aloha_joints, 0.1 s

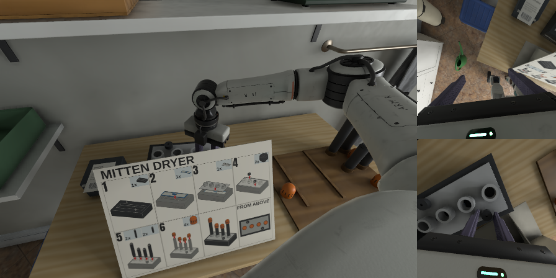R joints 91 47 -103 94 -90 78 107, 488 -255 94, -1 0 -100, -87 -50 1, 41. L joints 115 60 -96 117 108 -98 69, 381 260 275, 0 0 -100, 20 -98 0, 128. Torso joints 394. Base. Head -32 42. Camera 141 -44 569, 63 -39 -67, -53 -85 0
[2.001, 1.049, -1.683, 2.049, 1.883, -1.707, 1.208, 1.00, 1.589, 0.824, -1.803, 1.645, -1.570, 1.357, 1.870, 0.32, 0.394, 0.000, 0.000, 0.000, -0.559, 0.734]

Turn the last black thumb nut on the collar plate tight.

[2.002, 1.050, -1.683, 2.049, 1.883, -1.707, 1.207, 1.00, 1.579, 0.831, -1.789, 1.650, -1.577, 1.357, 1.433, 0.32, 0.394, 0.000, 0.000, 0.000, -0.559, 0.734]
